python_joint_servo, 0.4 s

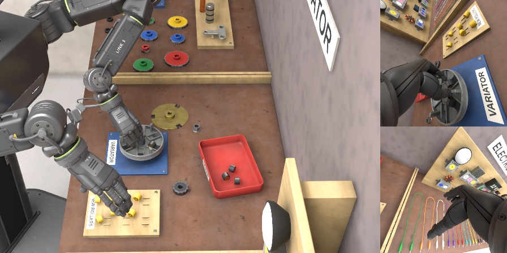R joints 141 54 -121 90 99 -71 32, 561 -308 342, 0 0 -100, 100 0 0, 81, tips 13 -10 103, 18 89 104, 3 90 105, -11 90 102, -24 88 86. L joints 116 32 -128 140 42 -65 84, 402 76 71, 17 23 -96, -81 58 0, 12, tips 12 -22 104, 13 -57 106, 6 -36 62, -8 -34 55, -18 -33 50. Torso joints 634. Base. Camera 979 -905 1235, -27 66 -70, 92 39 1
right.servo_j([2.466, 0.939, -2.108, 1.569, 1.725, -1.242, 0.565])
right.gripper.move(0.081)
right.move_thumb(0.013, -0.010, 0.103)
right.move_index(0.018, 0.089, 0.104)
right.move_middle(0.003, 0.090, 0.105)
right.move_ring(-0.011, 0.090, 0.102)
right.move_little(-0.024, 0.088, 0.086)
left.servo_j([2.025, 0.550, -2.227, 2.452, 0.726, -1.133, 1.458])
left.gripper.move(0.012)
left.move_thumb(0.012, -0.022, 0.104)
left.move_index(0.013, -0.057, 0.106)
left.move_middle(0.006, -0.036, 0.062)
left.move_ring(-0.008, -0.034, 0.055)
left.move_little(-0.018, -0.033, 0.050)
torso.move(0.634)
base.move(0.000, 0.000, 0.000)

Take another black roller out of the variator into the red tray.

left.servo_j([2.009, 0.547, -2.232, 2.449, 0.707, -1.137, 1.464])
left.gripper.move(0.008)
left.move_thumb(0.012, -0.025, 0.104)
left.move_index(0.013, -0.052, 0.106)
left.move_little(-0.018, -0.033, 0.049)
